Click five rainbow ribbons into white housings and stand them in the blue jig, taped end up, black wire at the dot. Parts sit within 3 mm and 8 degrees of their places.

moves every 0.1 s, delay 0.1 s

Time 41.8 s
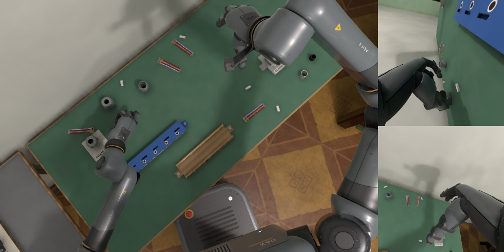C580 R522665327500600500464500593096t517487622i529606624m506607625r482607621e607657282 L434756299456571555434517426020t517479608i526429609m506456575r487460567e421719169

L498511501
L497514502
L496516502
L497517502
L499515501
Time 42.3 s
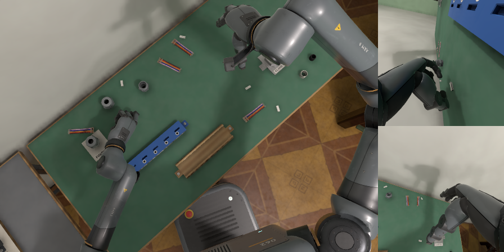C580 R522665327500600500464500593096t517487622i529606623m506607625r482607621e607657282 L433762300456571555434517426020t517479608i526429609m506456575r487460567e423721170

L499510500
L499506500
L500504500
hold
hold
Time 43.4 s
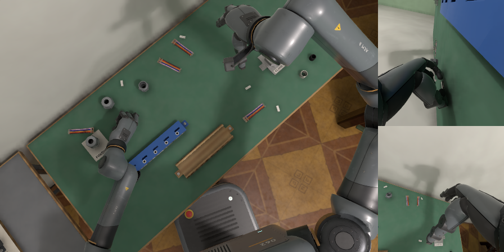C580 R522665327500600500464500593096t517487622i529606624m506607625r482607621e607657282 L432768300456571555434516426013t517475608i526434609m506456575r487460567e425724170

Li499505500
Lt500497500i499505500
Lt500497500i499505500
Lt500496500i499505500
Lt501499498i500502498
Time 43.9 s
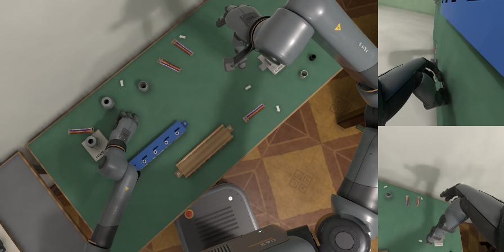C580 R522665327500600500464500593096t517487622i529606623m506607625r482607621e607657282 L432768300456571555434517426008t517472608i525440610m506456575r487460567e425724170

Lt501497498i500504497m500500497r500500497
hold
Lt501495498i500505498m500500497r500500497
Lm500500497r500500497
hold
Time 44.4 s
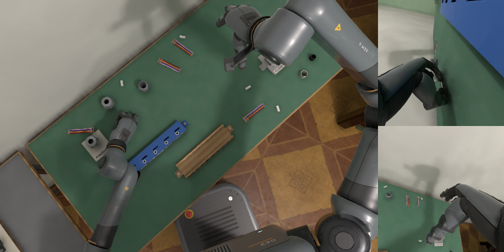C580 R522665327500600500464500593096t517487622i529606623m506607625r482607621e607657282 L432768300456571555434517426008t517472608i525440610m506456571r487460564e425724170

Lm500500497r500500497
hold
R499503499499501500500 Lm500500497r500499497
R497509498496503501500 L500499500
R492519497492505502500 L500496500
R487531495487508504500 L500492500t500496498m500499498r500499499
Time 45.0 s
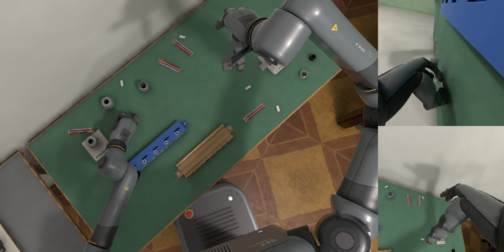C580 R521667326499600496467504594096t517487622i529606623m506607625r482607621e607657283 L432767300456571555434517426007t517472608i525440610m506456567r487459559e425723170

R483542493482511504500 L500487499499502501500
R481550491478513504500 L501482497497505504500
R479554490477514504500 L502480494494510508500
R479555489476514502500 L503479490490515511500
R479555488475514501500 L504480486488519515500
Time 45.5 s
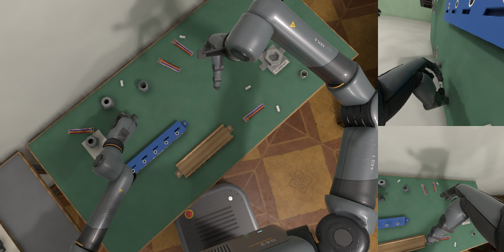C580 R510692320487591461487538592096t517487622i529606623m506607625r482607621e600667286 L433759298456570556426506433008t517472608i525440610m506455565r487458558e417714171

R479556488475513500500 L503483484486522518500
R479556488475512499500 L503485482484523519500
R479556488475511499500 L503487482484524519500e490450514
R480553488476510498500 L505489482484524519500
R482546489479508498500 L506491482483524519500
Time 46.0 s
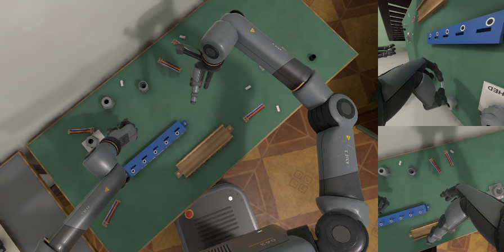C580 R498721312476564427507576564096t517487622i529606623m506607625r482607621e587683287 L435750289455570555411465472008t517472608i525440610m506455565r487458558e405681179

R486536491484506498500 L505492482483524519500
R491525494489504498500 L505493483484524519500
R496513496494502499500 L506494483484524519500
R499504498 L507496483484524519500
L507498483484525519500
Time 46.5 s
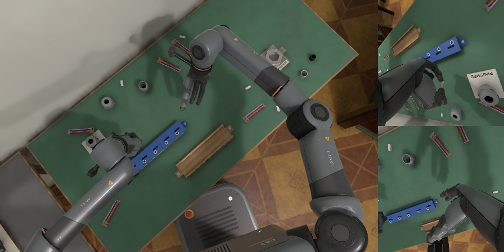C580 R493735308471546416514589544096t517487622i529606623m506607625r482607621e576692285 L437747280454570555428435525008t517472608i525440610m506455565r487458558e404672187

L506499483483524519500
L505500483483524519500
L506502484484524519500t502496499i500506497
R500500500 L506504484485524519500
L506504483484524519500
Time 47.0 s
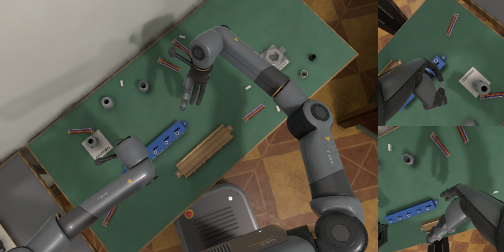C580 R493735308471546416514589544096t517487622i529606623m506607625r482607621e576692285 L440747270455571554474432568008t517472608i525440610m506455565r487458558e406672197

L506505483484524519500
L506507483484524520500
L506510483485524519500
L506512483485523519500e510505522
L505515484486521518500e513500526
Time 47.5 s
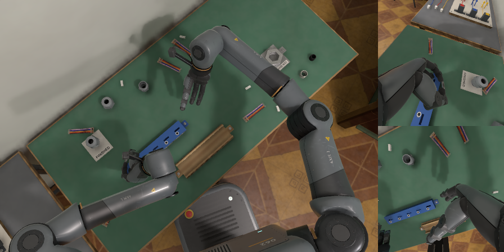C580 R493735308471546416514589544096t517487622i529606623m506607625r482607621e576692285 L443751261454571554531456584008t518472609i525440610m506455565r487458558e410676207

L504517486487519515500e516494529
L503517489490515512500e516492527
L502516492493510508500e515496522
L501513496496505504500e511498515
L500509498e505499507
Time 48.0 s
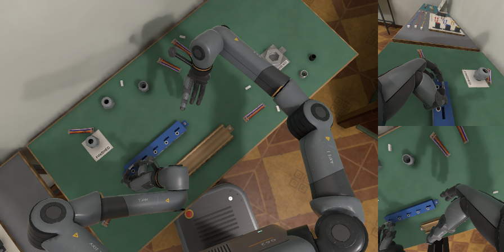C580 R493735308471546416514589544096t517487622i529606623m506607625r482607621e576692285 L445760255453571553562483577008t518472609i525440610m506455565r487458558e418674221

L500505499
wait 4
L500500500
hold
hold
L501501500
L501503501
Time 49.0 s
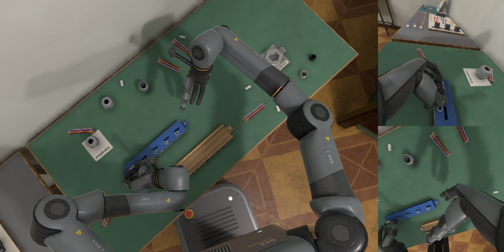C580 R493735308471546416514589544096t517487622i529606623m506607625r482607621e576692285 L445762255454571553562483577008t518472609i525440610m506455565r487458558e420675223

L501503501499501501500
L501503501
hold
hold
hold
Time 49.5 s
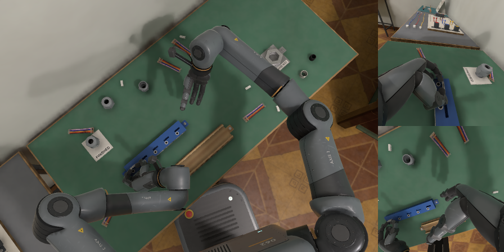C580 R493735308471546416514589544096t517487622i529606623m506607625r482607621e576692285 L446763255453571553563485576008t518472609i525440610m506455565r487458558e421676224

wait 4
L500500499501500499500
L500500499502500498500t500496498
L499501499502500498500
L499501499502501498500
L500502500502501498500
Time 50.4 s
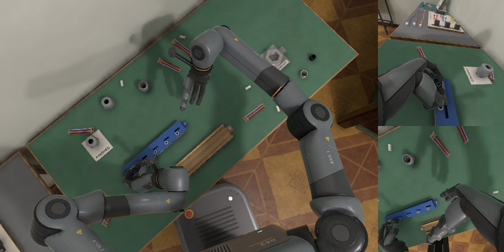C580 R493735308471546416514589544096t517487622i529606623m506607625r482607621e576692285 L445763255455571555562481576008t517472608i525440610m506455565r487458558e420675223

L500502500
L500502500
hold
hold
hold
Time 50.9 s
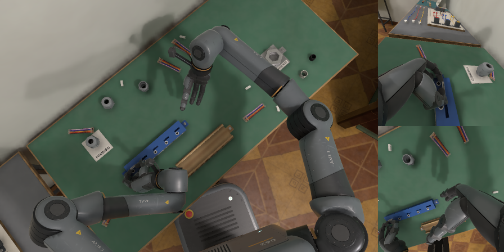C580 R493735308471546416514589544096t517487622i529606623m506607625r482607621e576692285 L446764255457571556563479575008t517472608i525440610m506455565r487458558e419675222

hold
hold
hold
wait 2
Lt500498499i500503498
L500501500t501500500i500501500
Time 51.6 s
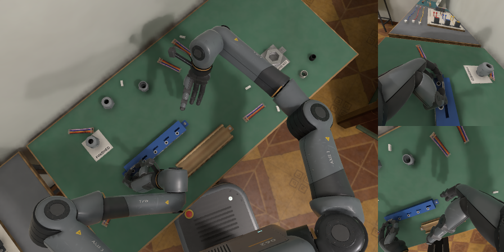C580 R493735308471546416514589544096t517487622i529606623m506607625r482607621e576692285 L446764255457571556563479575008t517472608i525440610m506455565r487458558e419675222

Lt500501500i500499500
Lt500502500i500498500
Lt499503500i500497500
Lt500504500i501496500
Lt500505500i501490500m500501504r500501503
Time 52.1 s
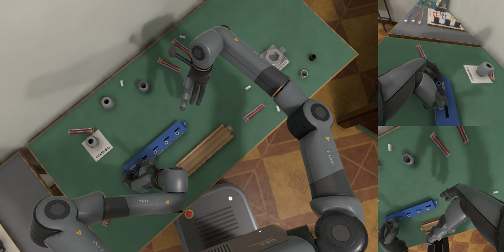C580 R493735308471546416514589544096t517487622i529606623m506607625r482607621e576692285 L446764255456571556563479575011t517475608i525439609m506455565r487458558e419676222

Lt500501499i501489500m500500506r500501505
Li501490500m500500506r500501506
Lm500500506r500501505
Lr500500504
Li500498501
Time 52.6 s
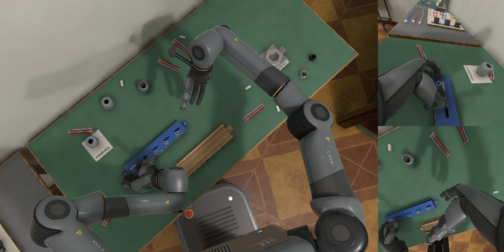C580 R493735308471546416514589544096t517487622i529606623m506607625r482607621e576692285 L446764255456571556563479575018t517476608i526428608m506456573r487460565e419676222

Li500499501m500500501
Li500500501m500500501
hold
Li500501501
hold
Li500501501
Li500502501
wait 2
Li500501501
hold
Rm500499500
Rm500485500r501492501
Rm500453486r503463497
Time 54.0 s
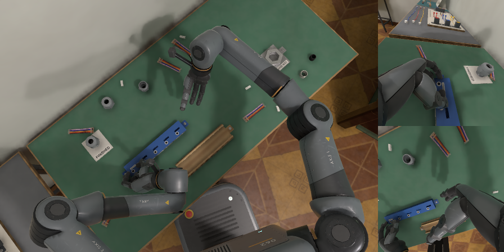C580 R493735308471546416514589544096t517487622i529606623m506606625r482607621e576692285 L446764255456571556563480575016t517476607i526432610m506456575r487459566e419676222

Ri500499500m500444466r505438472
Rm500456454r504445451
Rm500481464r502471454 Li500500499
Rr500493474
Rm500499494
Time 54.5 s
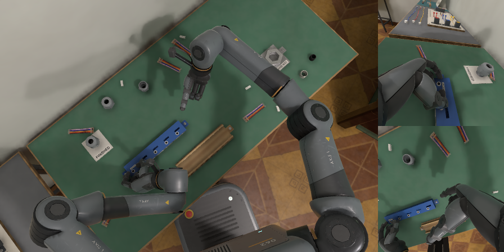C580 R493735308471546416514589544071t517487622i529605624m506545578r487540574e576692285 L446764255456571556563480575016t517476607i526432609m506456575r487459566e419676222

Rr500500495
R501500501499502500500t500505502i499490502r500501496 L500499500i500500501
R504501502498505501500t500511502i498484500 L500497500
R509503503496511503500i499485498 L500492500
R515505505493518504500t500511500i499488492 L500486500
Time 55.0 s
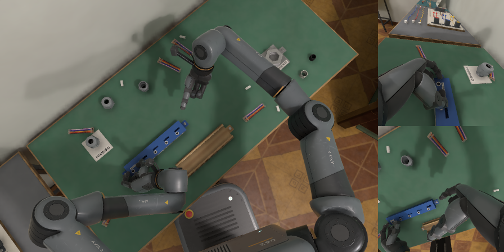C580 R493735309466544417516590541057t517494624i528592625m506544575r487541567e577693285 L445763255457571556563479575016t517476607i526432609m506456575r487459566e419675222

R519506507490524505500t500510496i499489486e532522489 L501484500
R522507507487528505500t500510491i499489487 L501486500
R523507507485530505500t500512485i499490492 L500491500
R523507507483530504500t500511487i500497497
R523506507482529503500t500511492i500496500 L500499500
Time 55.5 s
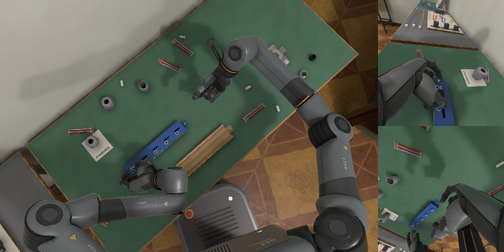C580 R503738313426523436521597510031t517512613i526575609m506544575r487541567e595704279 L446757255457571556563479575016t517476607i526432609m506456575r487459566e418671221

R522506507481529503500t500501501i500496499m500500499r500500499
R521506506479528502500t500507499i499488496m500500497r500500497
R521507505478527502500t500502499i500499500m500499500r500499500
R520506506478526501500t501509496i500495499m500499499r500500499
R519506506477526501500t500500499i500506502m500500501r500500502
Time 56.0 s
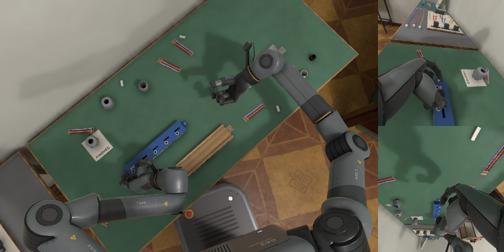C580 R514741319402503478511592464018t517521608i526567608m506544574r487540566e610712268 L446757255457571556563479575016t517476607i526432609m506456575r487459566e418671221

R519506505476525501500r500500501
R520506505476525500500
R519505505476524500500
R518505505475524500500
R518506506475524499500
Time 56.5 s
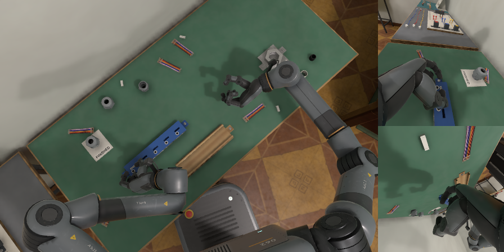C580 R524743323403504524485567427020t517521607i526572609m506544574r487540567e620717257 L446757255457571556563479575016t517476607i526432609m506456575r487459566e418671221

R518506506475524499500e512504482
R518506505474523500500e511503483
R518505505474523500500
R518505505474523500500
R518505505475523500500
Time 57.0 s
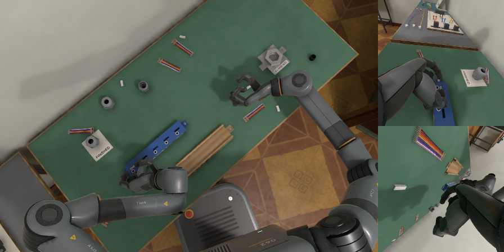C580 R535747328422526557450528418021t517521607i526572609m506544574r487540567e627717248 L446757255457571556563479575016t517476607i526432609m506456575r487459566e418671221

R518506505475524500500
R518506505474524500500
R518506505475523500500
R517508505476522500500
R514509504480519500500
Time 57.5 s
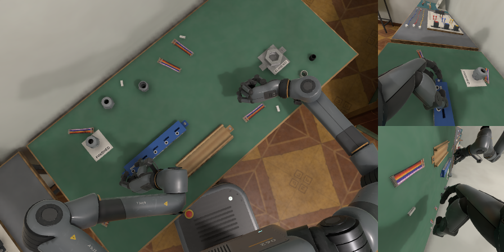C580 R546752331450557565418494443021t517521607i526572609m506544574r487540567e634712244 L446757255457571556563479575016t517476607i526432609m506456575r487459566e418671221

R511510503484515500500
R507510502490510500500
R504508501495505500500
R502505500
hold
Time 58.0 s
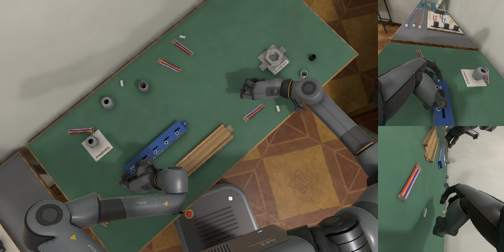C580 R551757332463571560409483463021t517521607i526572609m506544574r487540567e636709244 L446757255457571556563479575016t517476607i526432609m506456575r487459566e418671221

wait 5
R500500500
hold
hold
R500502500
R500506500
R500510501500501500500
R500513501
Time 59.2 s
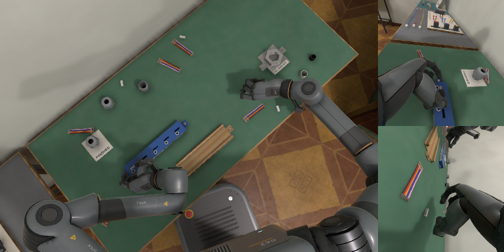C580 R551759332463571560409484463021t517521607i526572609m506544574r487540567e636710244 L446757255457571556563479575016t517476607i526432609m506456575r487459566e418671221

R501515501
R501514501500501500500
R500512500
R500509500
R500506500
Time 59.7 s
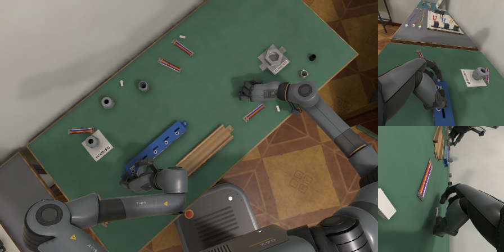C580 R551765333464571561408483464021t517521607i526572609m506544574r487540567e634714243 L446757255457571556563479575016t517476607i526432609m506456575r487459566e418671221

R500503500
hold
hold
Rt500505500i499495500
hold
hold
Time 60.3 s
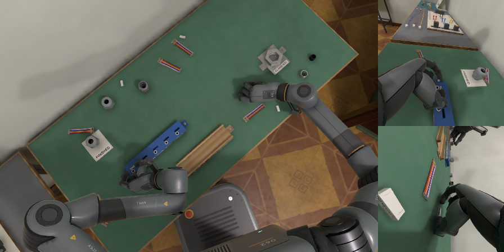C580 R551767333464571561408484464018t517523607i526570609m506544574r487540567e633714243 L446757255457571556563479575016t517476607i526432609m506456575r487459566e418671221

Ri500495500
hold
Rt500501500i499495500
Rt500502500i499495500
Rt500503500i499495500
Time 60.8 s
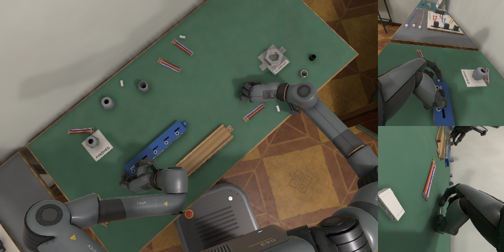C580 R551767333464571561408483464011t517527607i525563609m506544574r487540567e633714243 L446757255457571556563479575016t517476607i526432609m506456575r487459566e418671221

Rt500504500i499495500
Ri499495500
Rt501501499i500498499r500500499
Rt501503498i500497498m500500497r500500497 L500500500
hold
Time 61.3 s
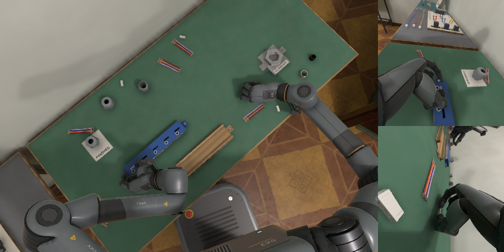C580 R551767333464571561408483464008t517528608i525560609m506544574r487540566e633714243 L446757255457571556563479575016t517476607i526432609m506456575r487459566e418671221

Rt501505498i500495498m500500497r500500497
Rm500500497r500500497
hold
Rm500500497r500500497
Re498504498
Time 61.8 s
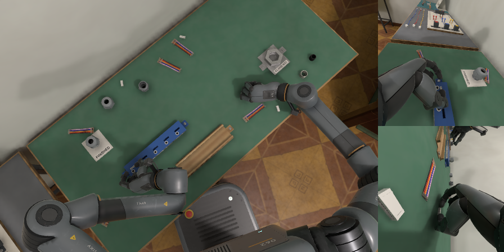C580 R551767333464571561408483464008t517528608i525561609m506544570r487540562e633714243 L446757255457571556563479575016t517476607i526432609m506456575r487459566e418671221

Rm500500497r500501498e495508496
Re494510495
Rt501504499m500500498r500501499e495509496 L500500501501500498500
R500499500r500501499 L499499502503500495500
R500496500t501504498 L497497505506501490500
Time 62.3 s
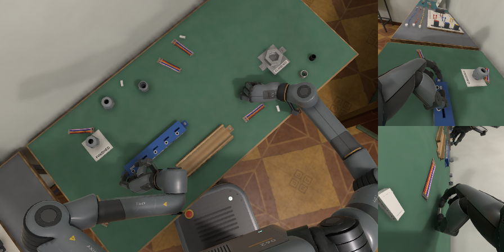C580 R551767333464571561408483464008t517528608i525561609m506544566r487541559e631718242 L446757255458571557562477575016t517476607i526432609m506456575r487459566e417671220

R500492500 L495495507510501485500
R497486499499502502500t501503498i500496498m500500501 L494494509514503480500
R493481496497506505500t501503499r500500501 L493494512517506476500
R488478493494510510500m500500502r500500502 L491493513519509475500e483475439
R482478490491515515500 L491492514520512475500e490473439
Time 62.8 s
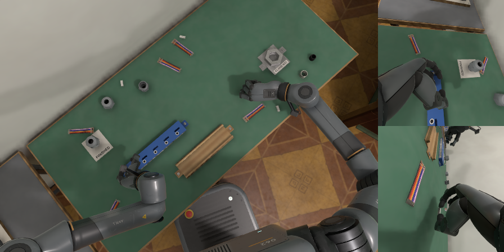C580 R549761332464571560407477471008t517528608i525560610m506544567r487542559e633716241 L443754261485565575552441561016t517476607i526432609m506456575r487459566e408664201

R477479488489520518500 L492492514520515477500e495483439
R475482486488523520500 L490493514520518479500
R476486487489521519500 L490494510518518483500
R481491490491516516500r500499500 L491496506513516489500
R485494492493513513500 L493497505509514492500
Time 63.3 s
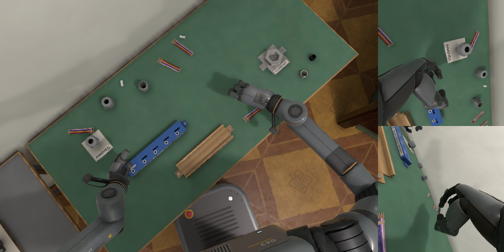C580 R537751325462571559417446512008t517528608i525560609m506544568r487542561e633721232 L440749268528533590536409522016t517476607i526432609m506456575r487459566e406657172

R487495493493512511500 L495496507509513493500
R489496493494510509500 L496497505507512494500
R491497494496508507500 L496500501504509496500
R493498496497506505500m500500501 L495499500503507498500
R494498497497505504500 L497499501503506498500
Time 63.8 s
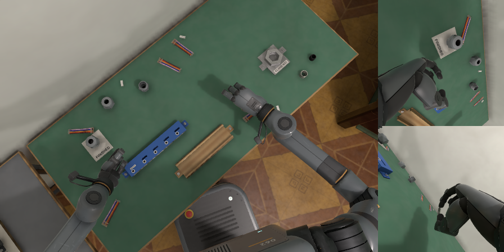C580 R532749322461571558431435532008t517528608i525560609m506544568r487541561e631724227 L438747270548519586529405505016t517476607i526432609m506456575r487459566e406660164

R494498497498504504500 L498498502503506498500
R495499497498505504500 L497497503503506498500
R495498497497505505500 L496497503503506498500
R494498496497505505500 L496498502503505498500
R494499496497505504500 L497498502503505498500
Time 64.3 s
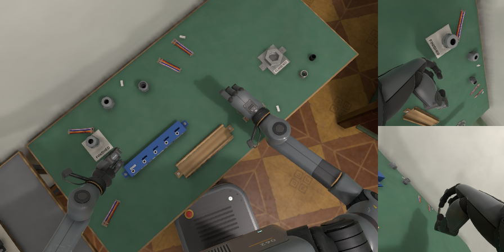C580 R528748320460571558441432543008t517528608i525560609m506544569r487541561e629726226 L437746271559513580526404496016t517476607i526432609m506456575r487459566e406668158

R494499496497505504500e498500501 L498498502503506498500
R488497493494511509500e490508497 L494495502504514498500
R478496487489518517500e475522487 L488492503505524497500
R472496483486523521500e460531477 L484490501503531496500
R471497483485524521500e448532471 L483490499500533496500
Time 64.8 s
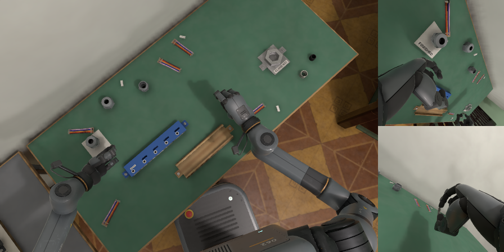C580 R521747316458571557467430563008t517528608i525560609m506544569r487541561e624731223 L434743271579505561518403483016t517476607i526432609m506456575r487459566e406674158

R472499483484524521500e441528468 L483489496495532497500
R473501482484525521500t500504498m500500499e439521469 L483489494490531498500
R473502481484525520500i499495498m500500498r500501499e446513482 L484489494487528498500
R473504481485524520500r500501498e457508498 L486491494487524498500
R473506482485524520500m500500498e463505509 L489494495489518499500
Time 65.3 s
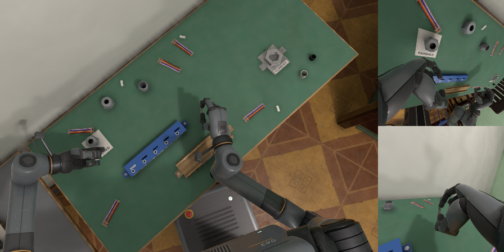C580 R506747305456571555526451583007t516528608i525560610m506544567r487541560e594744209 L425737267599503510504400491016t517476607i526432609m506456575r487459566e405682177

R474508482484524520500e463502513 L493496497491512499500
R474509480483524520500r500500499e462499514 L497497498495506499500
R474512480483524520500e463498513 L499499498498502500500
R476515481484522518500e467496512
R480517484486520516500e473496509
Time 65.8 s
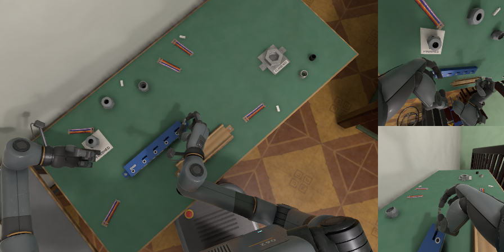C580 R491752295454571554572495569007t516528608i525560610m506544566r487542558e574745214 L422736264600501495501400502016t517476607i526432609m506456575r487459566e406684188

R486518488490515512500e482496508 L501500501
R491517492493509508500e491498509
R496513496496505504500m500500499e498499509
R499509499e502500508
R500505500t502503499i500496498m500500501r500500501e503500506
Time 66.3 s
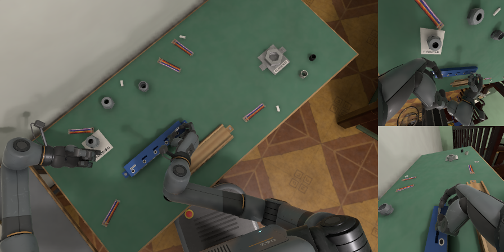C580 R485761290453571553584516552007t516528608i525560610m506544566r487542558e566744219 L422736265600501495501400502016t517476607i526432609m506456575r487459566e406684188

Rm500500502r500500502
Rm500500503
Rr500499502
hold
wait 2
R500500501
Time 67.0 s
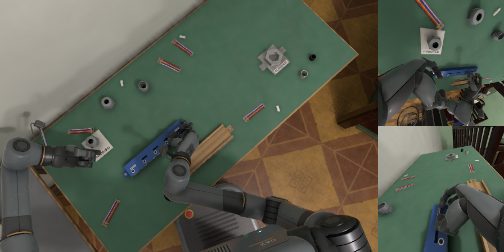C580 R485761290453571553584516552008t517528608i525560610m506544568r487541561e567744221 L422736265600501495501400502016t517476607i526432609m506456575r487459566e406684188

R501501501499499500500e504500507
R501502501e506500511
R501502502500499500500e506499510
Re503499505
hold
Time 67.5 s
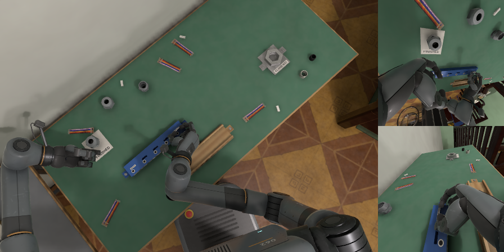C580 R485762291453571552583516553008t517528608i525560610m506544568r487541561e569743224 L422735265600501495501400502016t517476607i526432609m506456575r487459566e406684188

hold
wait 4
R500501500
R500502500500500501500
R501503500t500503499
R501503500
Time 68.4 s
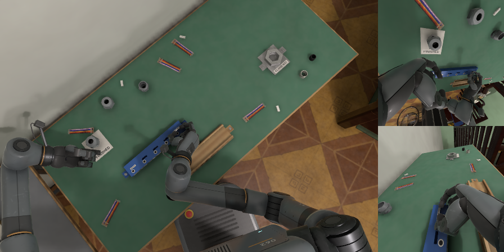C580 R485763291452571552583517553008t517528608i525560610m506544568r487541561e569743224 L422736265600501495501400502016t517476607i526432609m506456575r487459566e406684188

hold
R500502499
hold
hold
hold
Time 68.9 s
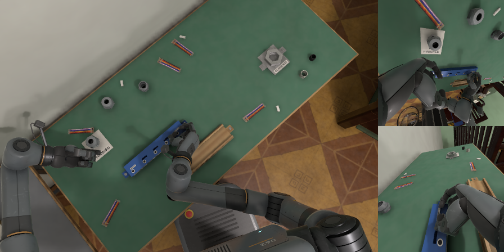C580 R485764290452571552583517553008t517528608i525560610m506544568r487541561e569743224 L422736265600501495501400502016t517476607i526432609m506456575r487459566e406684188

hold
hold
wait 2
Rt500502499i500498499
Rt501500500i500499500
Rt500499500i500501500
